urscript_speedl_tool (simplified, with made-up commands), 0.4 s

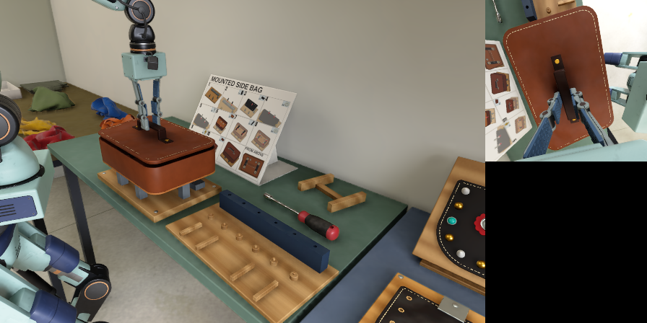R -252 275 868, 0 100 0, -71 0 -71, 22. Base. Camera 477, 1 41 91, 100 -2 0

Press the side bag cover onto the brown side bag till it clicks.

speedl(in_tool([0.000, 0.000, 0.022, 0.00, 0.00, 0.00]), a=5)
rq_move(255)
set_base([0.000, 0.000, 0.000])
